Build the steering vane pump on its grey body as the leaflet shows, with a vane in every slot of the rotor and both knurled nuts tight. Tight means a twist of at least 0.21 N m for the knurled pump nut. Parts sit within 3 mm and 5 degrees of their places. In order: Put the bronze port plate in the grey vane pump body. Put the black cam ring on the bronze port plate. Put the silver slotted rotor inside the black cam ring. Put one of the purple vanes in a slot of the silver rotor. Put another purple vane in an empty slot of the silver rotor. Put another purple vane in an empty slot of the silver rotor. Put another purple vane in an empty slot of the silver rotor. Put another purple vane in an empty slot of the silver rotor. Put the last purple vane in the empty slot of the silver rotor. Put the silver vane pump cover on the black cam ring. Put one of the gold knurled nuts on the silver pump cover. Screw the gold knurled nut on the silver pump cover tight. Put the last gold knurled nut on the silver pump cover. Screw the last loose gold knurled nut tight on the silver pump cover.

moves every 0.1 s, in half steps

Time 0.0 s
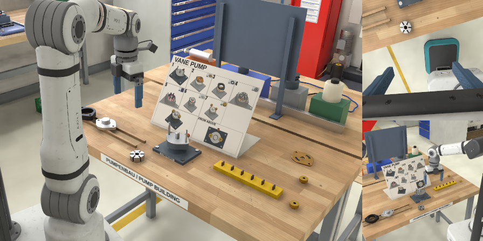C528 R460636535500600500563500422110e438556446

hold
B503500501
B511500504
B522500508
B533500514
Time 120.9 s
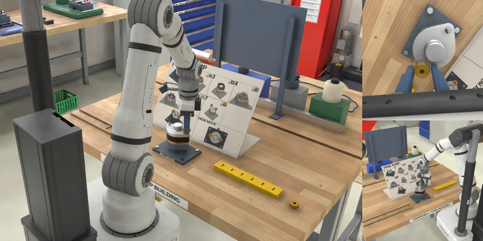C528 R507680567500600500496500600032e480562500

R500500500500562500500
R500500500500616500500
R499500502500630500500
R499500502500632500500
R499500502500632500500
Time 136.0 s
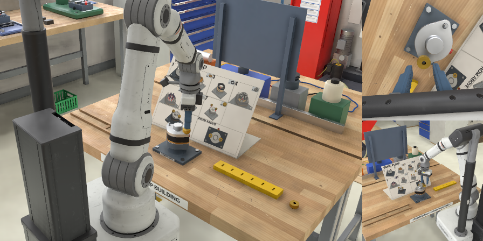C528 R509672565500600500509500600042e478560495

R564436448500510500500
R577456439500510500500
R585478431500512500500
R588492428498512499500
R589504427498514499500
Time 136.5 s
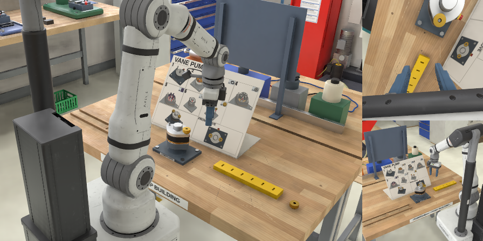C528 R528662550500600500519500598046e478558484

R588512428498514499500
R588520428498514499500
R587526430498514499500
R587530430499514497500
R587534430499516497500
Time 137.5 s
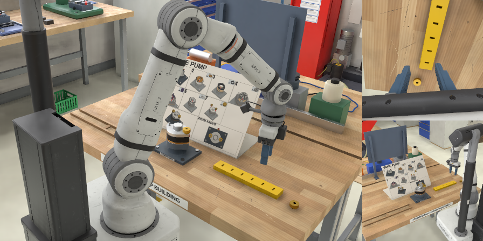C528 R571677515500600500542500591046e501563484

R580558438498512499500
R577562439498510499500
R571566442499508497500
R555566457
R538560471
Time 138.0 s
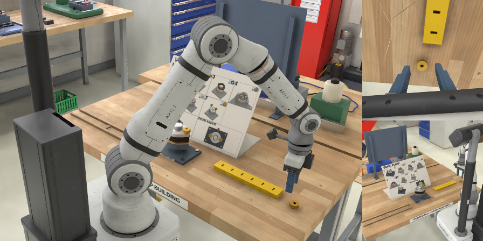C528 R589692501500600500549500587046e520572483

R520546485
R507532494
R501516498
hold
R500500500
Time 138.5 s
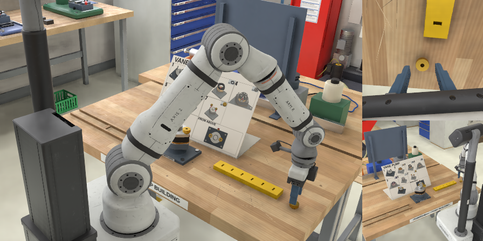C528 R591699499500600500549500587046e525575483

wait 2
R500502500
R501506498
R503510499
R501510498
R500510500
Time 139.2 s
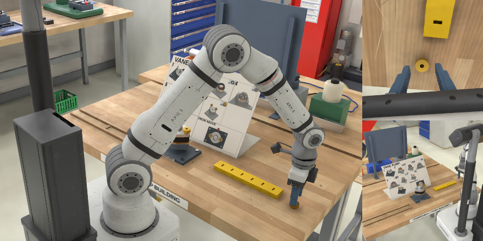C528 R592701499500600500549500587046e526576483

R498510499
R500510500
R500510500
R500510500
R500510500
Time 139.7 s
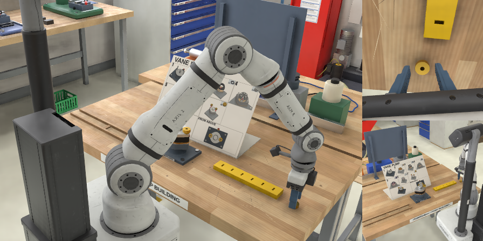C528 R592703499500600500549500587046e527577484

R500510500
R500510500
R500508500
hold
hold
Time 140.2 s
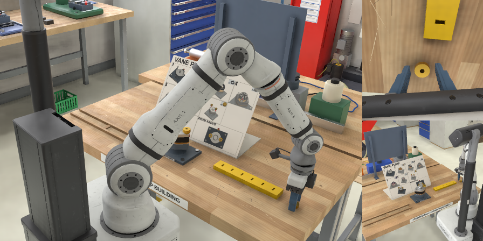C528 R592706499500600500549500587046e529578484

hold
R500500500500502500460
R500500500500502500460
R500500500500500500460
R500500500500500500460
R500500500500500500465
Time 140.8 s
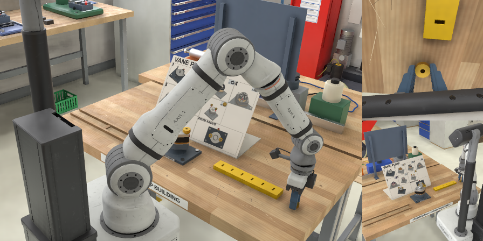C528 R592706499500600500549500587027e529578484

hold
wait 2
R497486501
R494462504
R483436514500496500500
R465418528500492500500
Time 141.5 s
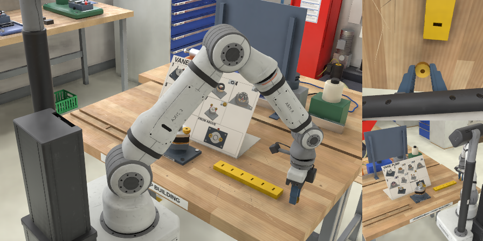C528 R590699500501600500549500587026e524575484

R444418545499488502500
R431428554501486503500
R425442562501484503500
R420450564502482501500
R415458569500482500500
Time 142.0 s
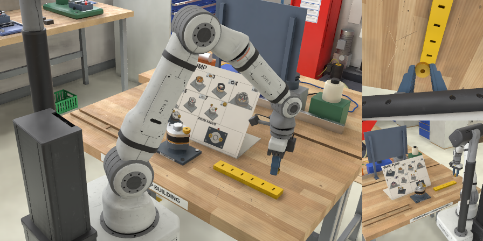C528 R574682513500600500537500593026e505565485

R415464569500480500500
R414470571499478502500
R413474570501478503500
R412478572502478501500
R412480572502478501500
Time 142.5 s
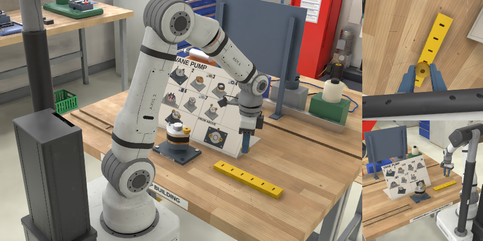C528 R552674531501600500520500598026e490560486

R411484573501476503500
R411486573501476503500
R411488573502478501500
R411490573502478501500
R411492573500478500500
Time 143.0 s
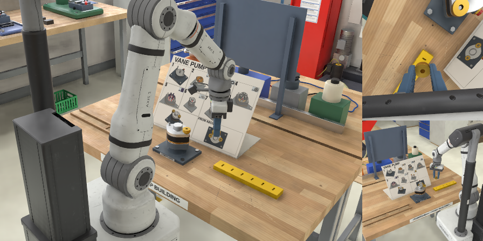C528 R530671549501600500500500600026e482559488

R413494574499480502500
R413496574501482503500
R411500573501482503500
R410504575502484501500
R410506575502486501500
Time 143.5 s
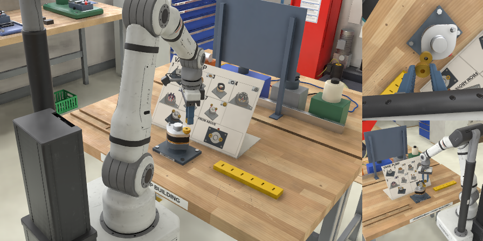C528 R507670567500600499484501599026e477560495

R417510570502490501500
R428516561
R449522545
R473524525
R491518509
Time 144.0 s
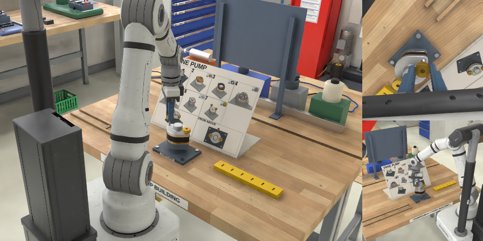C528 R492674580500600500480500598026e475562504

R499508502
R500502500
hold
hold
R500500500
R500504500
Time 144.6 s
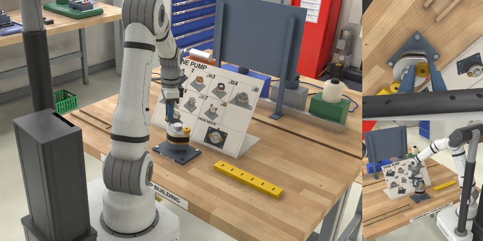C528 R491676580500600500480500598026e475563505

R500508500
R500510500
R500510500
R500508500
R500508500
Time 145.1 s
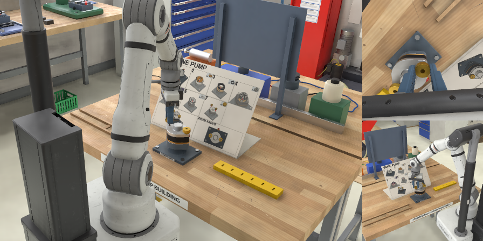C528 R491678580500600500480500598026e475563506

R500508500
R500510500
hold
hold
R500502500499550502500
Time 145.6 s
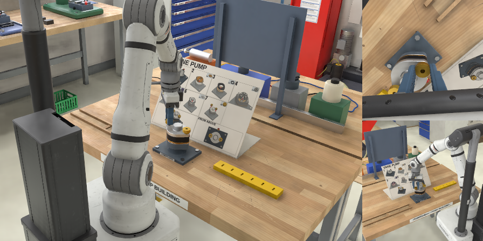C528 R491679580500600500480500598026e476564507

R500502500499600502500
R500502500499626502500
R500502500500628500500
R500502500499630502500
R500502500499632502500
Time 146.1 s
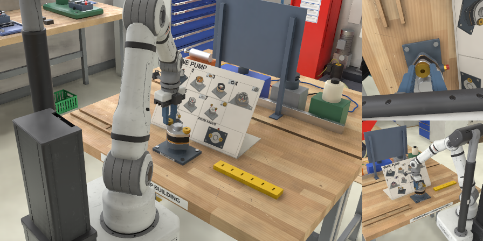C528 R491679580500600500578500563026e476564507

R500502500499630502500
R500502500499614502515
R500502500499530502506
R500502500500438500500
R500502500500384500500
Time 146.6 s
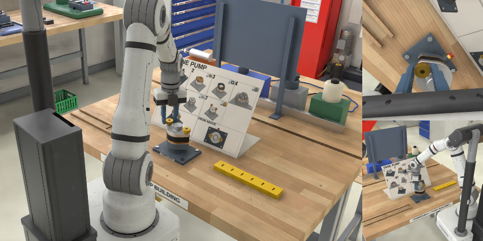C528 R492680580500600500592500540032e476564507

R498500499500372500500
R500500500500370500500
R499500502500370500500
R500500500500370500500
R500498500500386500486
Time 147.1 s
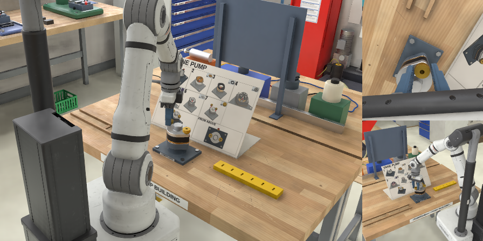C528 R491680580500600500504500600032e476564508

R500498500500470500500
R500500500500562500500
R499500502500618500500
R499500502500630500500
R499500502500632500500
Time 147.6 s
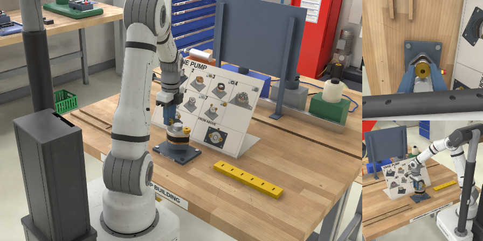C528 R491680580500600500562501579027e476564507

R499500502500632500500
R499500502500632500500
R499500502500614500515
R499500502500530500505
R499500502500438500500
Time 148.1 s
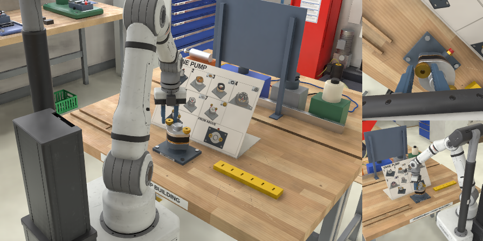C528 R491680580500600500598500521032e476564507

R500500500500384500500
R500500500500374500500
R500500500500372500500
R500500500500370500500
R501500498500370500500
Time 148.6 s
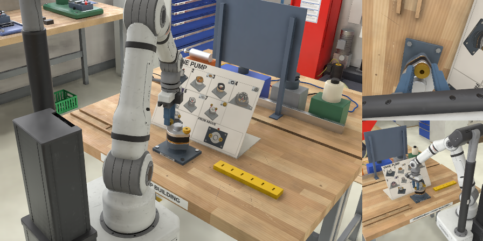C528 R491680580499600499526501597032e476564508

R501500498501386498486
R500500500501470498500
R500498500500562500500
R500498500500618500500
R499500502500630500500
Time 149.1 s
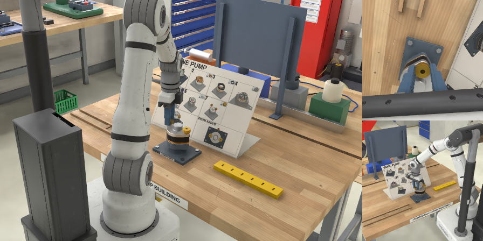C528 R491680580500600499532501595027e476564508

R499500502500630500500
R499500502500630500500
R499500502500630500500
R499500502502614501514
R499498502502530501506
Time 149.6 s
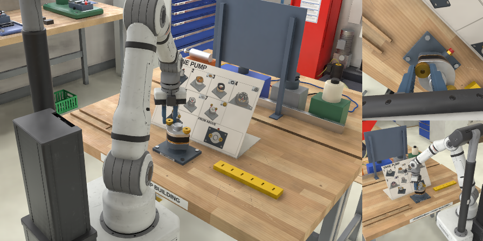C528 R491680580500600499599500514027e476564508

R499498502500438500500
R500500500500382500500
R500500500500370500500
R500500500500370500500
R500500500500370500500
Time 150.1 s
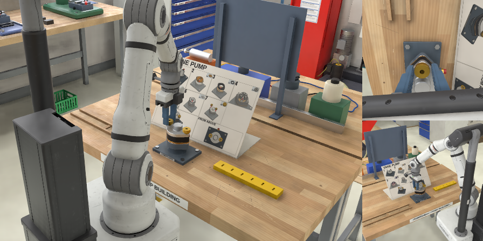C528 R491680580500600499546501589033e476564508

R500500500500370500500
R501500498500388500486
R500500500500470500500
R500500500500562500500
R499500502502618501500
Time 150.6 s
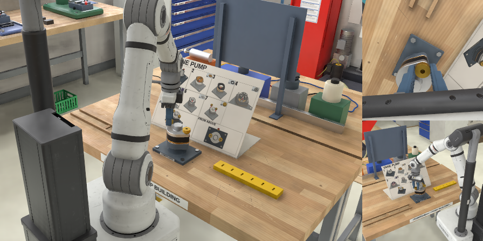C528 R491680580500600499510501599027e476564508

R499500502500630500500
R499500502500632500500
R499500502500632500500
R499500502500632500500
R499500502500614500514
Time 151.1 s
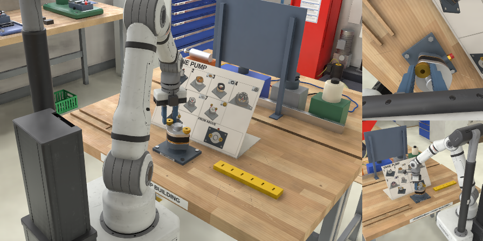C528 R491680580500600500594500534027e476564508

R499500502500530500505
R499500502500438500500
R500498500500384500500
R500498500500372500500
R500500500500370500500
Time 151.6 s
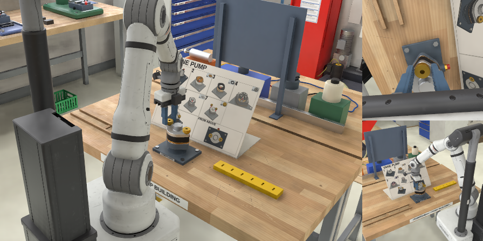C528 R491680580500600499565501576032e476564508

R500500500500370500500
R500500500502372501500
R501498498502388501486
R501500498500470500500
R500500500500562500500
